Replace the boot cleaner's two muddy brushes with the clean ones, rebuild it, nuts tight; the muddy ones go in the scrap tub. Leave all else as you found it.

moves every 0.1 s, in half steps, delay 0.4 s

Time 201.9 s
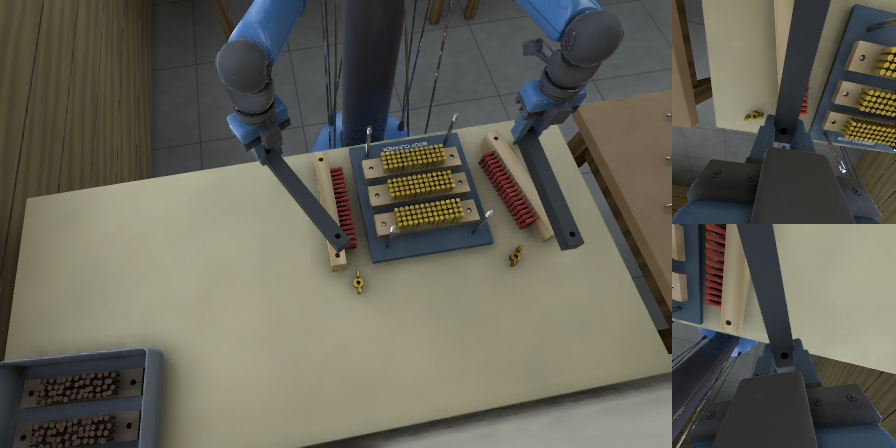C567 R463665364498600500419499442027e474617443 L585664375501600500401501484027e578618454

R611486521500532497500 L465510508
R583500514500522497500 L485510503
R549510508500514497500
R523510503
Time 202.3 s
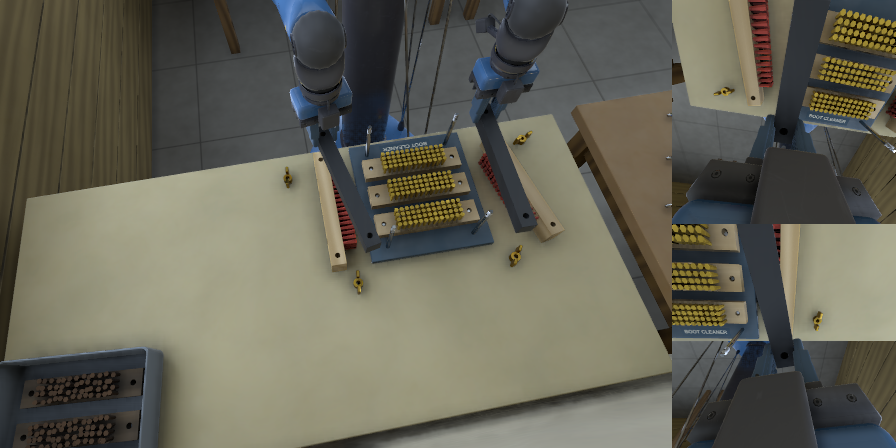C567 R490659370499600500406499466027e466616444 L563657381501600500401501484027e582617456

hold
hold
hold
R503500512 L494500511
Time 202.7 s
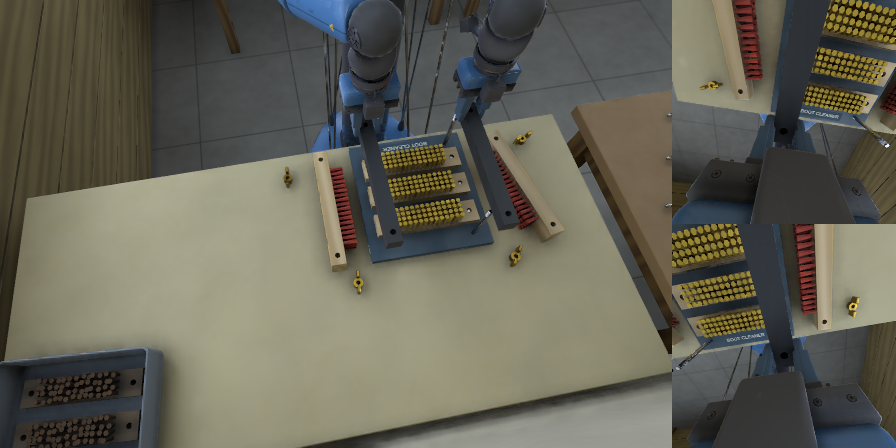C567 R507658373499600500402499482027e464617438 L558659382500600500401500484027e582617456

R506502525 L488502521
R505502527 L487502523
R504502524 L488502521
R503504515 L492504514
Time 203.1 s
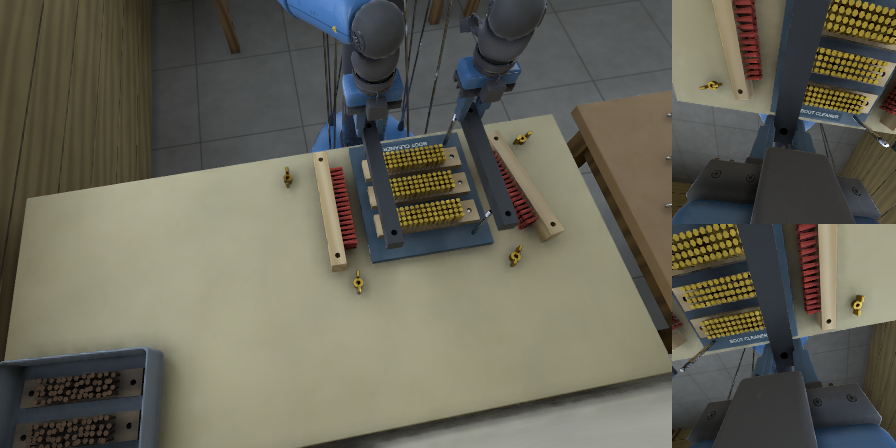C567 R509659373500600500401500484027e465617437 L558659382500600500401500484027e582617456

R502508507 L495508506
R502514501 L497514500
R500520500 L500520500
R500522500 L500524500
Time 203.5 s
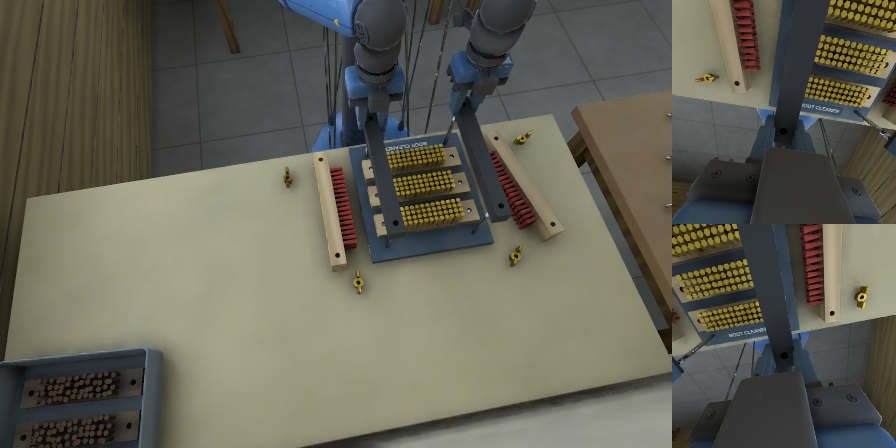C567 R510659379500600500401500484027e461617440 L556659386500600500401500484027e585617459

R499522502498498499500 L500522500498498499500
R499516502 L500516500
R500510500 L500510500
R500508500502502501500 L502506501500502500500
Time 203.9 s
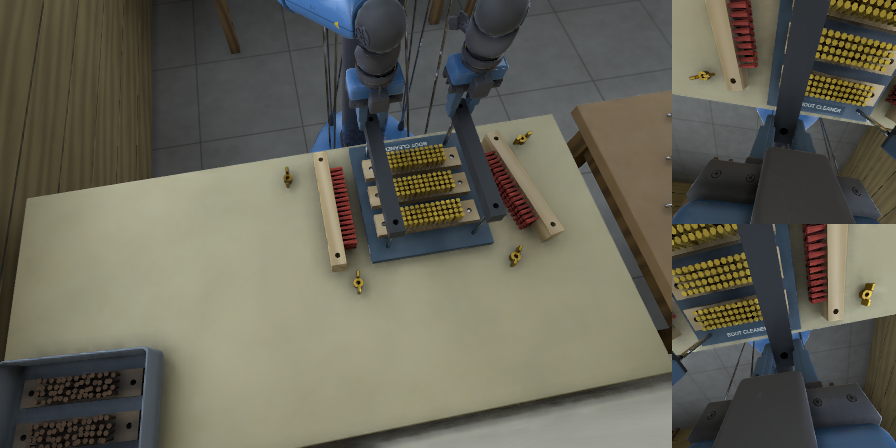C567 R510663380500600500401500484027e460616441 L555663387500600500401500484027e585616460

R500506500502504501500 L502506501502504501500
R501506498 L500506500
R500506500500500500500 L498506499500498500500
hold
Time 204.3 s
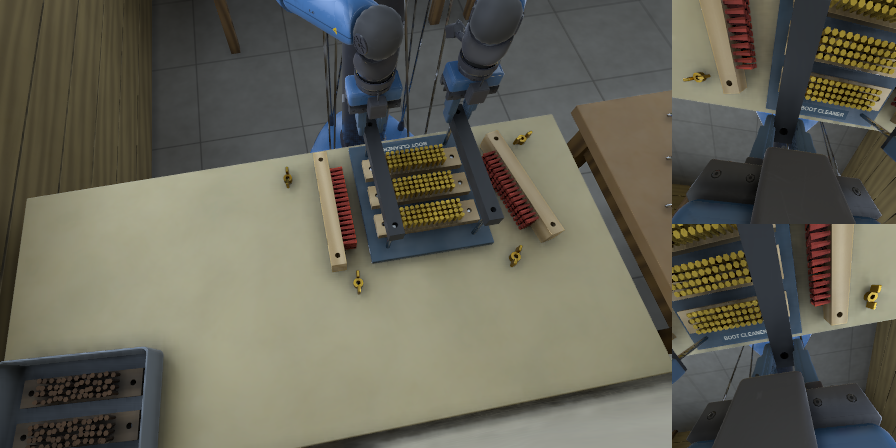C567 R510666379501600499401500483027e460616442 L555666387501600499401500483027e586616461

hold
hold
hold
R500512500 L502512501
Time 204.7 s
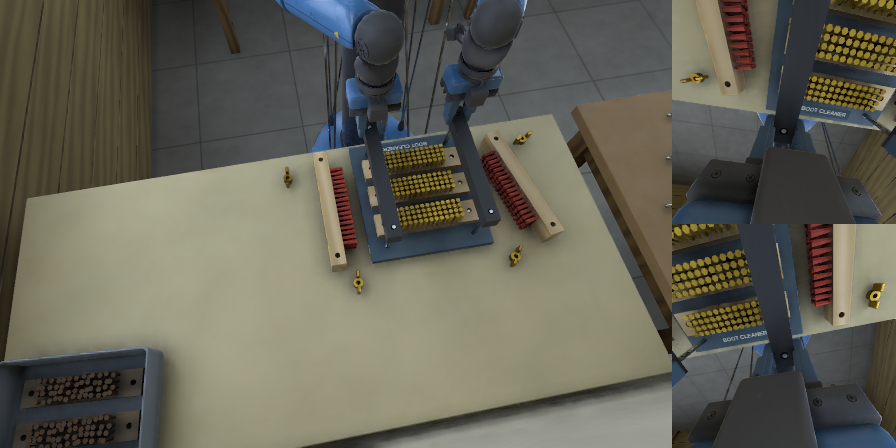C567 R510668379500600500401500484027e460616441 L555668387500600500401500484027e586616461

R500524500 L502526501
R500536500 L500536500
R500546500 L500544500
R500548500 L500548500
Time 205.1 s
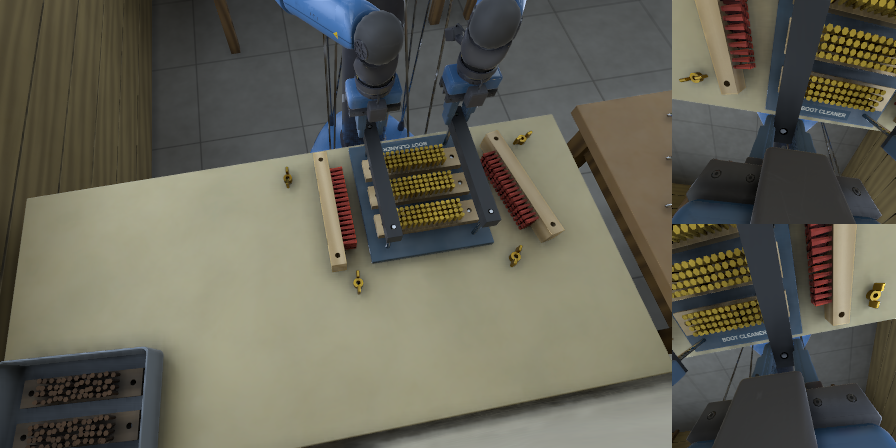C567 R510668380500600500401500484027e460616441 L555668387500600500401500484027e586616461

R500544500 L500544500
R500532500 L500532500
R500518500 L500518500
R500508500 L500508500
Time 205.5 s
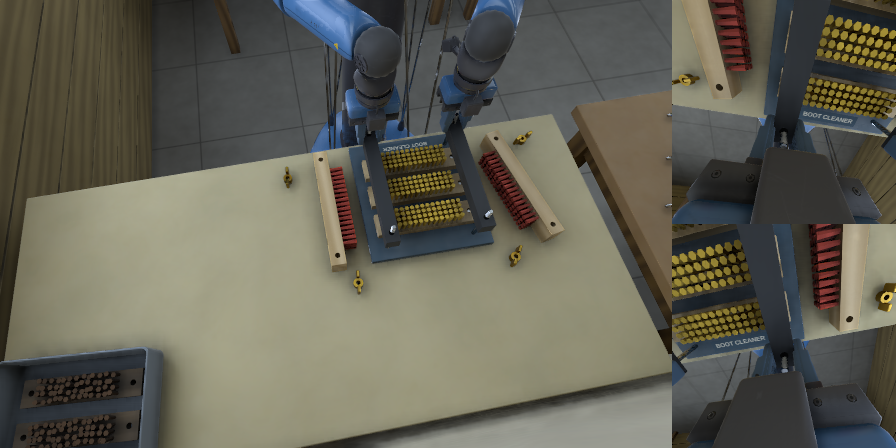C567 R510676380500600500401500484027e460616442 L555676387500600500401500484027e586616461

hold
hold
R500498500500500500500
hold
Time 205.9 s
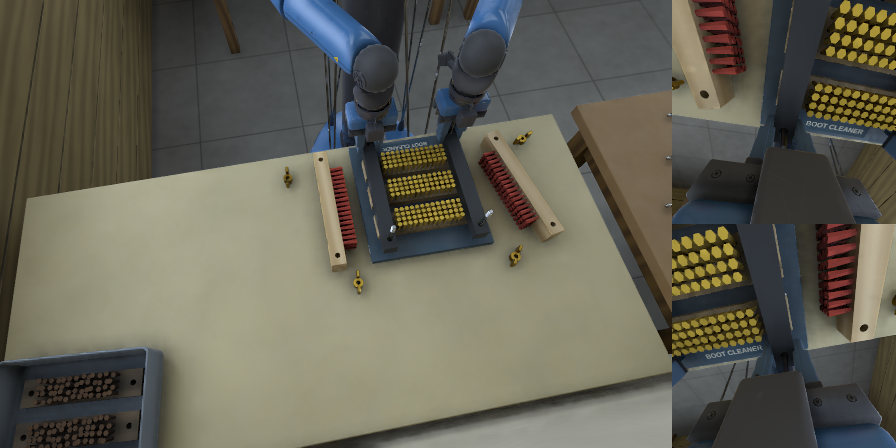C567 R510684379500600500401500484027e460616441 L555684387500600500401500484027e585616461

hold
hold
R500500500500500500540 L500502500500500500540
R500500500500500500540 L500502500500500500540
